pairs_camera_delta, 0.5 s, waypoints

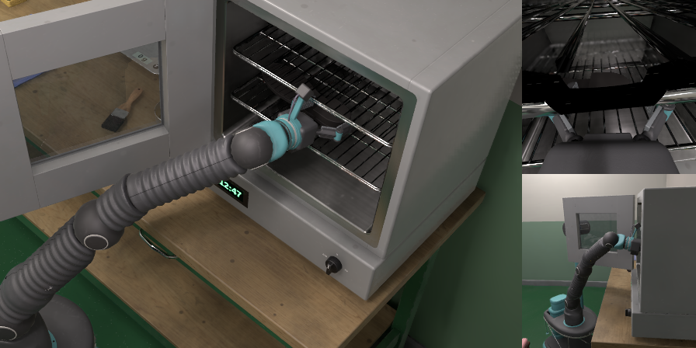R 145 -126 1603, 69 -33 64, 69 55 -47, 94. Camera 2202, 6 -69 -72

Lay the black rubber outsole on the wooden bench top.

position x=+10 y=-5 z=+9 rotation rx=-0.1 ry=+1.4 rz=+1.4 grip=-6
